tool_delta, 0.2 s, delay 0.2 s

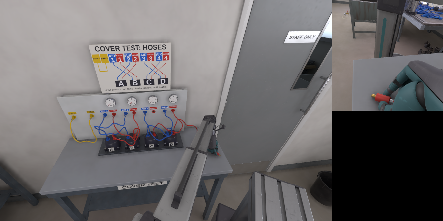R 345 829 667, 44 89 -12, -47 12 -87, 0, tips 15 38 120, 16 62 122, 6 33 80, -8 29 72, -16 30 62. Base. Head -64 35. Camera 1696, 0 58 82, 100 0 0

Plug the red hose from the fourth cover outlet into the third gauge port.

R503500494500500500501t502516493i503482495m500499494r500498494l500500496
